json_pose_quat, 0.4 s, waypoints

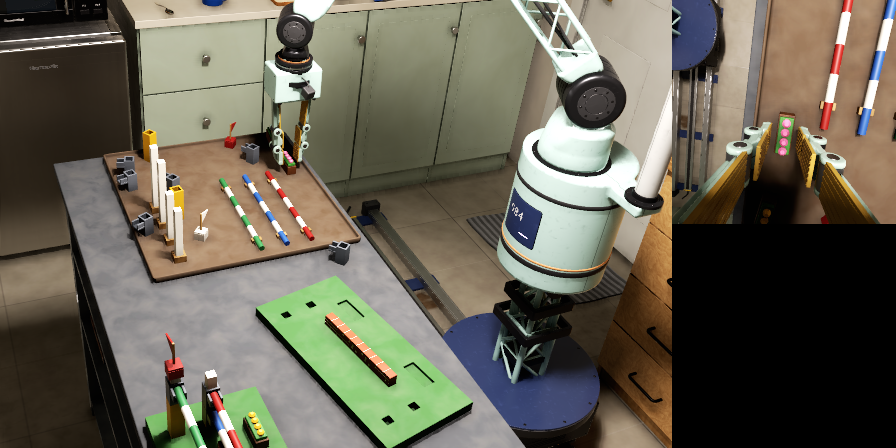R 658 -321 55, 0 0 -100, 100 0 0, 38. Base. Camera 1380 1344 1122, -38 -72 -58, -91 41 9
{"arm": {"position": [0.658, -0.321, 0.055], "rotation": [0.001, -0.706, -0.709, 0.002], "gripper": 0.038}, "base": [0.000, 0.000, 0.000]}

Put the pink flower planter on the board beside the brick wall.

{"arm": {"position": [0.658, -0.320, 0.038], "rotation": [-0.002, -0.706, -0.709, 0.001]}}
